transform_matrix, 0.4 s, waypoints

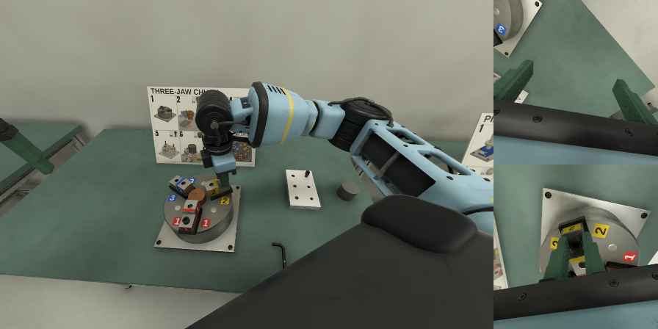R 487 -107 135, 1 1 -100, -100 9 0, 20. L 514 252 303, -1 0 -100, 0 100 0, 110. Base. Head -26 46. Camera 188 -36 507, 63 -30 -72, -44 -90 0
right matrix: -0.087 -0.996 0.005 0.487 -0.996 0.087 0.007 -0.107 -0.007 -0.004 -1.000 0.135; gripper: 0.020
left matrix: -1.000 -0.001 -0.007 0.514 0.000 1.000 -0.001 0.252 0.007 -0.001 -1.000 0.303; gripper: 0.110
base: 0.000 0.000 0.000
head: -0.452 0.801

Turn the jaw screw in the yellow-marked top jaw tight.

right matrix: 0.303 -0.953 0.002 0.487 -0.953 -0.303 0.003 -0.107 -0.002 -0.002 -1.000 0.144
left matrix: -1.000 -0.001 0.000 0.514 -0.001 1.000 0.001 0.251 0.000 0.001 -1.000 0.304
head: -0.450 0.800
